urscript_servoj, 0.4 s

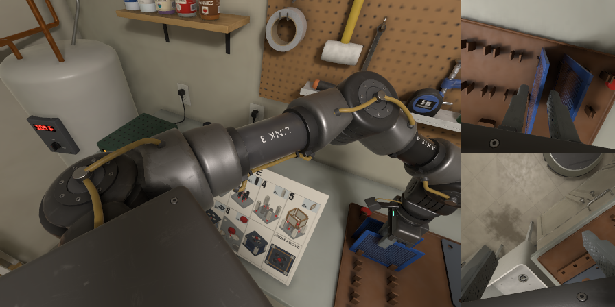R joints 147 62 -125 139 -83 29 161, 343 -390 1240, 0 0 -100, 0 100 0, 110. L joints 96 -5 -126 63 -59 21 98, 599 38 1010, 0 0 -100, 90 43 0, 26. Torso joints 883. Base. Head 54 43. Camera 99 67 1584, 43 59 -68, 81 -59 0
servoj([2.5626, 1.0820, -2.1800, 2.4276, -1.4511, 0.5000, 2.8087]) # right
rq_move(0) # right
servoj([1.6777, -0.0946, -2.1918, 1.1056, -1.0345, 0.3648, 1.7139]) # left
rq_move(195) # left
set_torso([0.883])
set_base([0.000, 0.000, 0.0000])
set_head([0.9438, 0.7545])

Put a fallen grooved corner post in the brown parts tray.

servoj([2.5639, 1.0828, -2.1794, 2.4302, -1.4512, 0.5007, 2.8107]) # right
servoj([1.7689, -0.0697, -2.1382, 1.1680, -1.0978, 0.4005, 1.7245]) # left
set_base([0.000, 0.000, -0.0003])
set_head([0.9417, 0.7546])
